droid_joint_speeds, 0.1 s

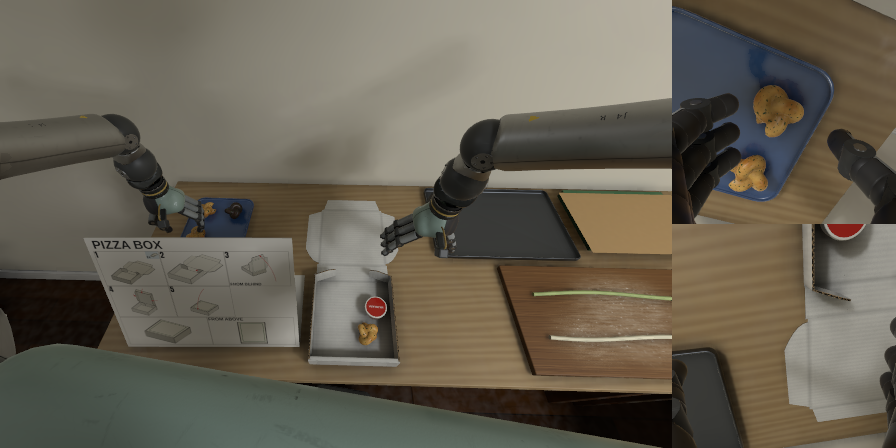R joints 105 29 -126 105 -54 7 67, 505 -130 162, 0 10 -99, -12 99 10, 126, tips 0 -82 141, 23 81 143, 0 81 143, -23 81 143. L joints 93 60 -124 77 -59 8 43, 520 509 91, 1 0 -100, -41 91 0, 66, tips 0 42 145, 23 -41 147, 0 -41 147, -23 -41 147. Torso joints 931. Base. Head 9 54. Camera 127 13 748, 57 9 -82, 15 -99 0

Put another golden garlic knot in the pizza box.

[0.00, 0.00, 0.00, 0.01, 0.00, -0.01, 0.01, 0.00, 0.000, 0.000, 0.000, 0.000, 0.000, 0.000, 0.000, 0.000, 0.000, 0.000, 0.000, 0.000, -0.20, -0.17, -0.12, -0.27, 0.32, 0.14, -0.83, 0.46, 0.000, 0.000, 0.000, 0.000, 0.000, 0.000, 0.000, 0.000, 0.000, 0.000, 0.000, 0.000, 0.000, 0.000, 0.000, 0.00, 0.00, 0.00]
